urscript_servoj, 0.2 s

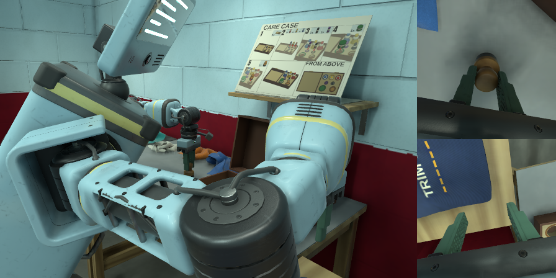R joints 133 69 -85 114 -79 103 -157, 444 -358 184, 0 0 -100, -38 92 0, 60. L joints 115 73 -87 122 -93 89 2, 424 350 58, 1 0 -100, -73 -68 -1, 30. Torso joints 351. Base. Camera 104 -770 477, 33 91 -25, 94 -33 3
servoj([2.3249, 1.2069, -1.4834, 1.9848, -1.3787, 1.7974, -2.7315]) # right
rq_move(117) # right
servoj([2.0109, 1.2824, -1.5106, 2.1353, -1.6223, 1.5452, 0.0334]) # left
rq_move(185) # left
set_torso([0.351])
set_base([0.000, 0.000, 0.0000])

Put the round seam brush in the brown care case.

servoj([2.3249, 1.2077, -1.4833, 1.9856, -1.3786, 1.7973, -2.7315]) # right
servoj([2.0258, 1.2828, -1.4964, 2.1394, -1.6037, 1.5672, 0.0364]) # left
rq_move(197) # left
set_base([0.000, 0.000, 0.0004])
